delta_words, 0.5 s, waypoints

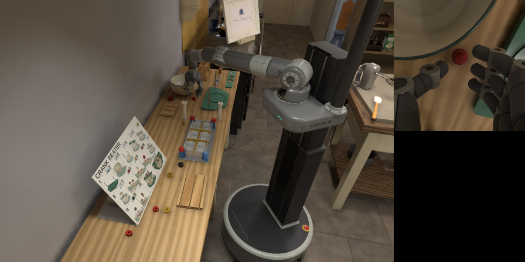R -13 976 1724, 3 100 9, 100 -4 7, 34, tips 0 -30 175, 30 27 178, 0 28 178, -30 27 178. Base. Camera 1036, 1 61 79, 100 -1 0

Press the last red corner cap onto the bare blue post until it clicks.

R right 1 down 22 away 3 tipaway 0t500500500i500499500m500501500r500500500 B500500500
